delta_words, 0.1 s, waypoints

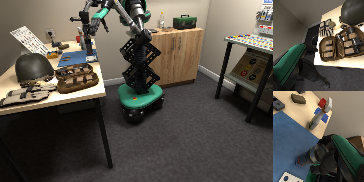R -461 295 1475, 0 100 -1, -29 1 96, 67, tips 15 6 124, 23 88 126, 6 88 126, -10 40 62, -21 39 56. L -239 176 1047, 0 100 -1, 69 1 73, 96, tips 15 12 123, 21 -106 124, 4 -106 125, -12 -107 122, -28 -104 102. Base. Camera 1207, -3 51 86, 100 5 0

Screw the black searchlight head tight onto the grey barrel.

R right 2 up 1 ccw 38 close 1t500501500i501501500m500500500r500500503l500500502 L right 0 cw 1 B500500500
